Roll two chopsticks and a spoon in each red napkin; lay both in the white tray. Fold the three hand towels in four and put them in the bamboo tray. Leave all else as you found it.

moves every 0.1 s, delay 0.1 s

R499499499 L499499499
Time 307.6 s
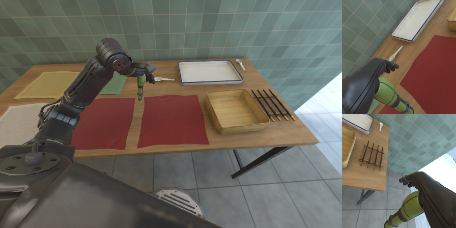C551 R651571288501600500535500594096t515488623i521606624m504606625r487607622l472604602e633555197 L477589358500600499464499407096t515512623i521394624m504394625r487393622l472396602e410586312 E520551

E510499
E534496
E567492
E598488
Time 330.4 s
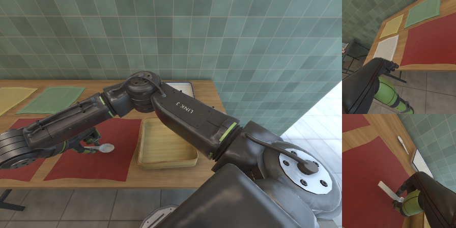C546 R431609310527596501497500600003t515534624i516559625m506545563r490543556l478542551e487550318 L334584258501600499557499418096t515512623i521394624m504394625r487393622l472396602e383576185 E464546

R498502498500501500500
R502499500 L502498500500499501500
hold
hold
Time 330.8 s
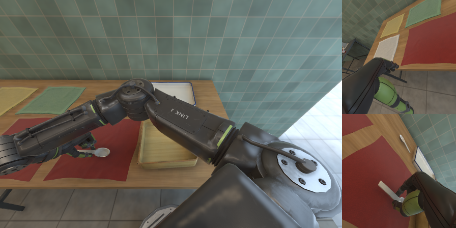C546 R428612308527596500501500600003t515534624i516559625m506545563r490543556l478542551e484552314 L334584258501600499558499418096t515512623i521394624m504394625r487393622l472396602e383575185 E464546

hold
hold
L502497499
R502499501
L502497500
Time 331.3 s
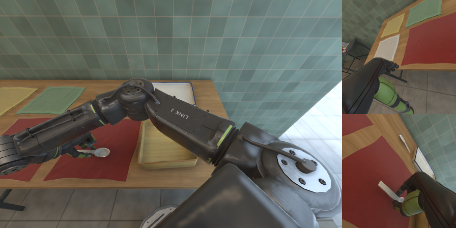C546 R428612308526596500501500600003t515534624i516559625m506545563r490543556l478542551e484552314 L334584258501600499558499419096t515512623i521394624m504394625r487393622l472396602e383575185 E464546

hold
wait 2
R502500500
R502502500
R501504500
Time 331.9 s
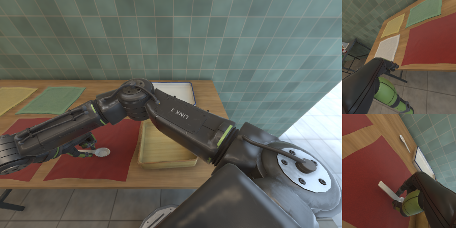C546 R428612308527596500501500600003t515534624i516559625m506545563r490543556l478542551e484553315 L334583258501600499558499419096t515512623i521394624m504394625r487393622l472396602e383575185 E464546

R501504500
R501504500
R501504500
R501504500
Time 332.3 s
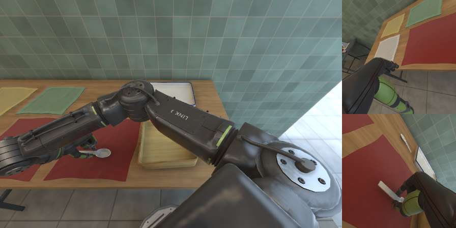C546 R428614309527596500501500600003t515534624i516559625m506545563r490543556l478542551e484554314 L334583258501600499558499419096t515512623i521394624m504394625r487393622l472396602e383575185 E464546

R501504500
R501504500
R502504500
R502504500
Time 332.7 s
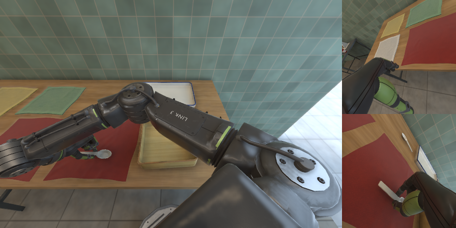C546 R428617309527596500501500600003t515534624i516559625m506545563r490543556l478542551e484556314 L334583258501600499558499419096t515512623i521394624m504394625r487393622l472396602e383575185 E464546

R501504500
R501504500
R501504500e499510498
R501504500
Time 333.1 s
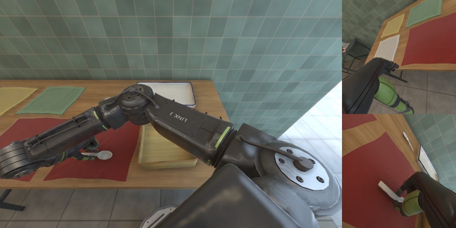C546 R428619309527596500501500600003t515534624i516559625m506545563r490543556l478542551e483557314 L334583258501600499558499419096t515512623i521394624m504394625r487393622l472396602e383575185 E464546

R502504500
R502504500
R501504500
R501503501
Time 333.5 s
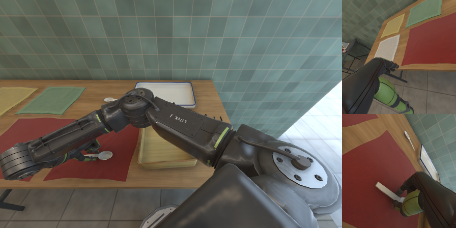C546 R428621309527596500501500600003t515534624i516559625m506545563r490543556l478542551e484560314 L334583258501600499558499419096t515512623i521394624m504394625r487393622l472396602e383575185 E464546

R501501500
R501499500
hold
R502499500
hold
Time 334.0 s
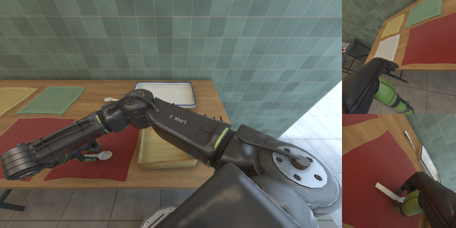C546 R428622309527596500501500600003t515534624i516559625m506545563r490543556l478542551e484560314 L334583258501600499558499419096t515512623i521394624m504394625r487393622l472396602e383575185 E464546

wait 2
Rt501509497i501491497
R501498500t500503499i500497499
Rt500499500i500501500
R502498499t500497500i500503500
R502498499t500495500i500506500m500500501
Rt500492500i499509500m500501504r500499502l500500503
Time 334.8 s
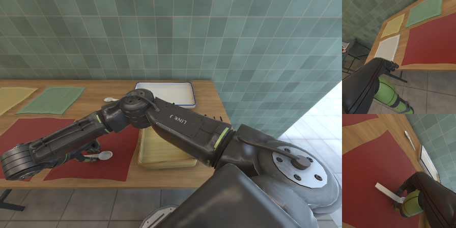C546 R428621309527596500501500600007t515531624i516561625m506545563r490543556l478542551e484560314 L334583258501600499558499419096t515512623i521394624m504394625r487393622l472396602e383575185 E464546

Rt500494500m500499506r500498506l500499504
Rm500497506r500499504l501498506
Ri500501500m500499506r500497504
Rm500500505r500498503l500500502
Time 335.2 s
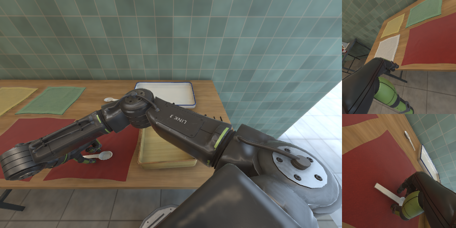C546 R428621309527596500501500600017t515524624i515570625m507543570r490541561l479540556e484560314 L334583258501600499558499419096t515512623i521394624m504394625r487393622l472396602e383575185 E464546

R501497500m500500502r500499503l500500502
R502485500m500500502
R502473500r500500502
R503468501r500501502
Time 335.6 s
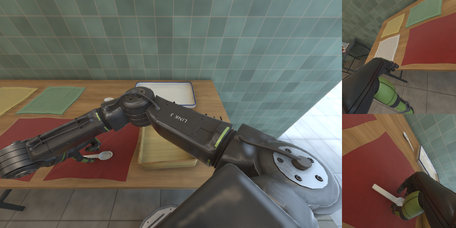C546 R428617309526596500501500600018t515524624i515570625m507543573r490539564l478540559e484559314 L334583258501600499558499419096t515512623i521394624m504394625r487393622l472396602e383575185 E464546

R504469501l500499501
R510471503500497501500
R517471506500494503500
R527471509500491504500e527469525
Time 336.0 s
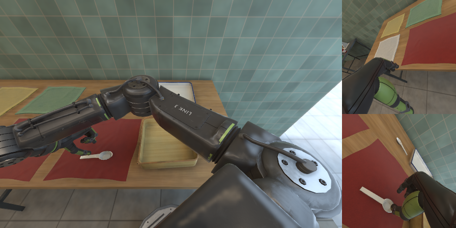C546 R431604310525597501497500600018t515524624i515570625m507543574r490540566l478539560e486551317 L334583258501600499558499419096t515512623i521394624m504394625r487393622l472396602e383575185 E464546

R535473511499487505500e539458529
R541476512499485505500e548454528
R544481513499484505500e553456523
R543488511499484504500e554466519
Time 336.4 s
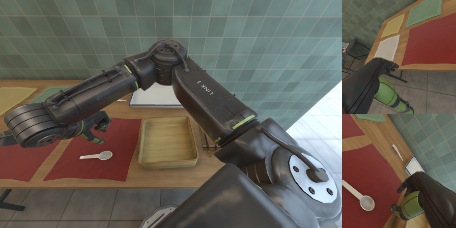C546 R446593315516599504478499597018t515524624i515570625m507543574r490540566l478539560e503535329 L334583258501600499558499419096t515512623i521394624m504394625r487393622l472396602e383575185 E464546

R541494509498484503500e552483517
R540498508498485502500
R539499509499485502500
R539500508499485502500
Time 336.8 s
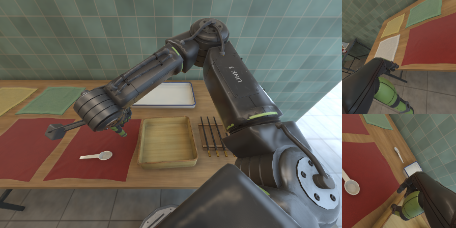C546 R463591319509599505455500589018t515524624i515570625m507543574r490540566l478539560e527526338 L333583258501600499558499419096t515512623i521394624m504394625r487393622l472396602e382575185 E464546

R540499507498485501500e562515510
R541499507498484501500e566517503
R541500508498484501500
R534500507498487501500
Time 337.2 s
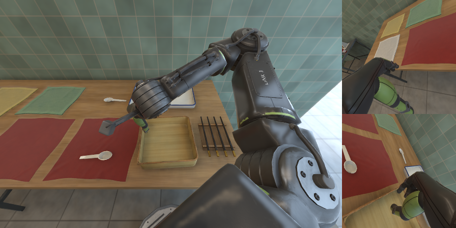C546 R480591322505600505435500576018t515524624i515570625m507543574r490540566l478539560e554531341 L333583257501600499558499419096t515512623i521394624m504394625r487393622l472396602e382575185 E464546

R520499504499493500500
hold
R500499500500500500500
hold
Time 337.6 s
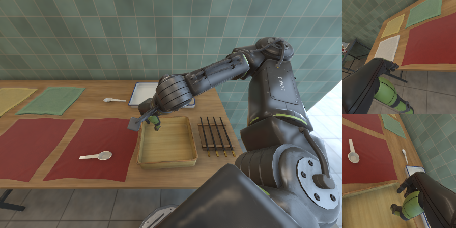C546 R487591323504600504428500569018t515524624i515570625m507543574r490540566l478539560e571536339 L333583257501600499558499419096t515512623i521394624m504394625r487393622l472396602e382575185 E464546

hold
hold
hold
hold
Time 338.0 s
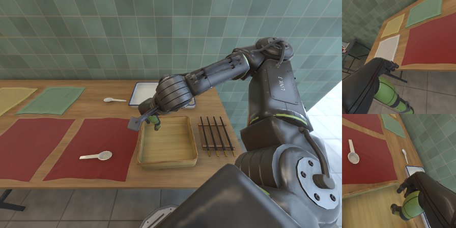C546 R487591323504600504428500569018t515524624i515570625m507543574r490540566l478539560e571536339 L333583257501600499558499419096t515512623i521394624m504394625r487393622l472396602e382575185 E464546

R501500500
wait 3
Rt500499501i500501501m499500501
Rt500492502i501510502m499501512
Rt500479502i501522501m498513534
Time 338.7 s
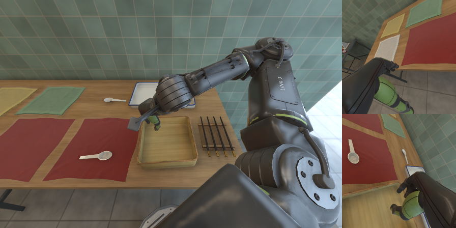C546 R487591323504600504428500570019t515523624i515571626m506543575r490540566l478539560e571536339 L333583258501600499558499419096t515512623i521394624m504394625r487393622l472396602e382575185 E464546

Rt500470499i504529498m498544546
Rt500473497i508524497m499557535
Rm502542514
Rm502524501
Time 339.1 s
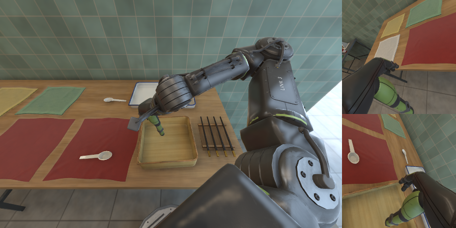C546 R487591323504600504428500570092t515491624i522604625m504592626r490540566l478539560e571536339 L333583258501600499558499419096t515512623i521394624m504394625r487393622l472396602e382575185 E464546

hold
hold
R503499500500499500500t500511501i500488501m500488500
hold
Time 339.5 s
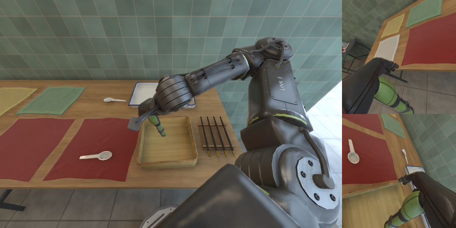C546 R487591323504600504428500569096t515488623i524605625m506606625r490540566l478539560e571536339 L333583258501600499558499419096t515512623i521394624m504394625r487393622l472396602e382575185 E464546

Rt500514501i500488500m500488500
Rt500512500i500489500m501488500
Rt500513500i500488500m501488500
Rt500502500i500499500m500499500l501500500
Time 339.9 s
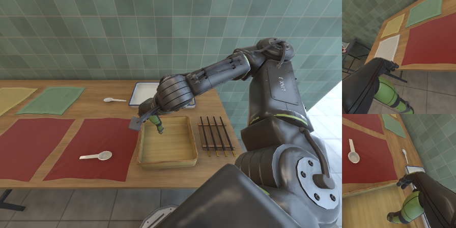C546 R487591323504600504428500569066t515506624i524587626m506587625r490540566l478539560e572536339 L333583258501600499558499419096t515512623i521394624m504394625r487393622l472396602e382575185 E464546

Rt500506500i500498500m500498500r500500499l501500499
Rt501500500
Rt500504500i500496500m500495500r500500501l500501500
Rt500499500i500500499m500499500r500500501
Rt500506500i500498500m500498500r500500499
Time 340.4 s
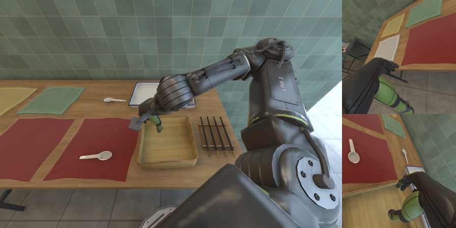C546 R487591323504600504428500569056t515512625i524582625m506582625r490540566l479540560e572536339 L333583258501600499558499419096t515512623i521394624m504394625r487393622l472396602e382575185 E464546

Rt500501500i500499500m500499500r500500499
Rt500506499i500496500m500496499l500500499
R502500501t499500500i500498500m500498500r500500501l500499500
R508500508499496500500t500499500
R516500518498492500500
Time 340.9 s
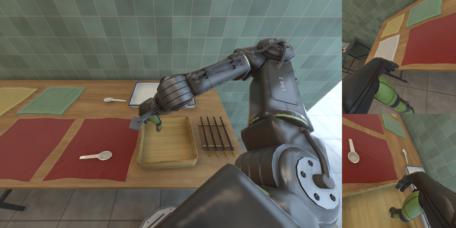C546 R488591324504600504427500568049t515515624i524579625m506579625r490540566l479539559e572536338 L333583258501600499558499419096t515512623i521394624m504394625r487393622l472396602e382575185 E464546

R522500523498489501500
R524501524499488501500
R525501523499487501500
R526501522498487500500
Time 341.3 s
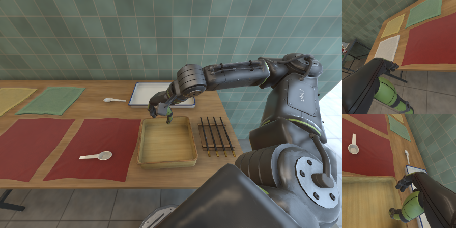C546 R496592334502600502417500555050t515514624i524579625m506580625r490540566l478539560e589543331 L333583257500600499558499419096t515512623i521394624m504394625r487393622l472396602e382575185 E464546

R528502519498487500500
R529503516499487500500
R531503513499487500500
R532503509499486500500
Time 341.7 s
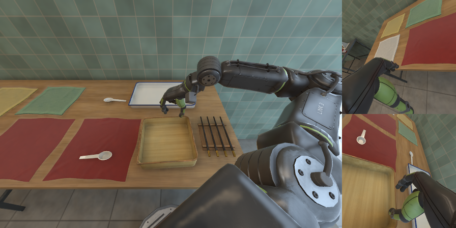C546 R508593342501600500408500538050t515514624i524579625m506579625r490540566l478539560e603550320 L333583257501600499558499419096t515512623i521394624m504394625r487393622l472396602e382575185 E464546

R533503504499486500500
R534503500500487500500
R536504496500487500500
R538505494500486500500e516514472
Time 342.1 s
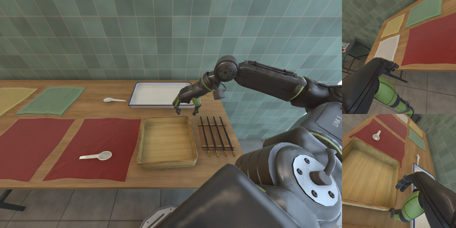C546 R523594343500600500402500520050t515514624i524579625m506579625r490540566l478539560e611555310 L333583258501600499558499419096t515512623i521394624m504394625r487393622l472396602e382575185 E464546

R537506492500487499500e513517474
R534507491500490499500e511515475
R529509491499493500500e510509476
R524510490e508509477
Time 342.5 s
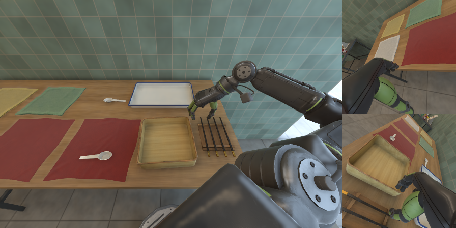C546 R538598340500600500400500503050t515514624i524579625m506579625r490540566l478539560e617561297 L333583258500600499558499419096t515512623i521394624m504394625r487393622l472396602e382575185 E464546

R519513488500499499500e507509477
R515517485
R511519484
R509519484
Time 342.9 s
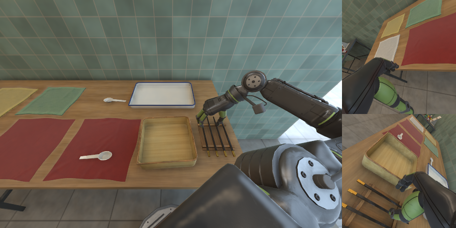C546 R546604334500600500400500501050t515514624i524579625m506579625r490540566l478539560e621565287 L333583258500600499558499419096t515512623i521394624m504394625r487393622l472396602e382575185 E464546

R506513489
R502505496500499500500
hold
hold
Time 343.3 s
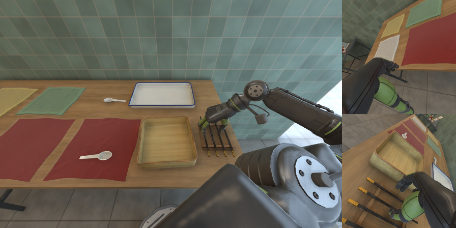C546 R547609330500600500400500500050t515514624i524579625m506579625r490540566l478539560e622566281 L333583258500600499558499419096t515512623i521394624m504394625r487393622l472396602e382575185 E464546

hold
R500499500
R499499500
hold
R499500501
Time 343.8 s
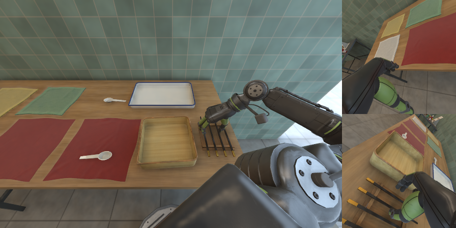C546 R547609330500600500400500500050t515514624i524579625m506579625r490540566l478539560e622566281 L333583258500600499558499419096t515512623i521394624m504394625r487393622l472396602e382575185 E464546

hold
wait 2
R500500500
R500502500
R500505499
